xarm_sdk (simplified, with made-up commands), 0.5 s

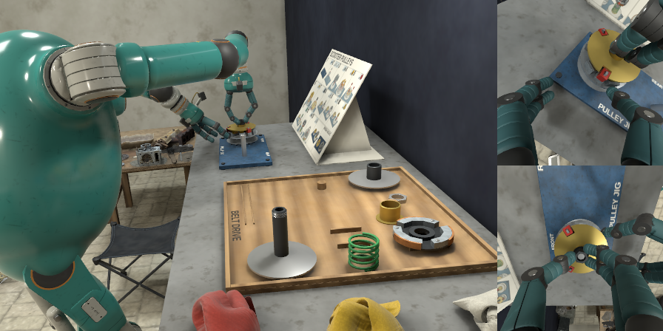R 581 -10 91, -1 -1 -100, -82 58 1, 10, tips 0 -14 145, 12 13 147, -12 14 147. L 529 47 39, 64 -28 -71, -15 -96 24, 79, tips 0 49 146, 12 -48 147, -12 -48 147. Base. Camera -317 -1100 441, 60 72 -34, 75 -66 -7
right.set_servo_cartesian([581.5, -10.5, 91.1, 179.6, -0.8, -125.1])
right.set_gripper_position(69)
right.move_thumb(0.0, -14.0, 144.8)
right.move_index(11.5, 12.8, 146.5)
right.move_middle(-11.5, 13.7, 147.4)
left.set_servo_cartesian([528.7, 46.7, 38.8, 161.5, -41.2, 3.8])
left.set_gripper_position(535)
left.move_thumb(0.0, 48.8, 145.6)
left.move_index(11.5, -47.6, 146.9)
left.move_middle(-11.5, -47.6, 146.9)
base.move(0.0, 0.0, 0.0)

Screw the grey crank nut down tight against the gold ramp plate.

right.set_servo_cartesian([583.1, -8.4, 91.1, 179.9, -0.1, -123.6])
right.set_gripper_position(0)
right.move_thumb(0.0, -15.6, 144.9)
right.move_index(11.5, 13.3, 146.5)
right.move_middle(-11.5, 14.2, 147.4)
left.set_servo_cartesian([532.2, 47.8, 36.7, 162.0, -41.1, 4.2])
left.set_gripper_position(525)
left.move_thumb(0.0, 46.7, 146.3)
left.move_index(11.5, -47.8, 146.9)
left.move_middle(-11.5, -47.8, 146.9)
base.move(0.0, -0.1, 0.0)
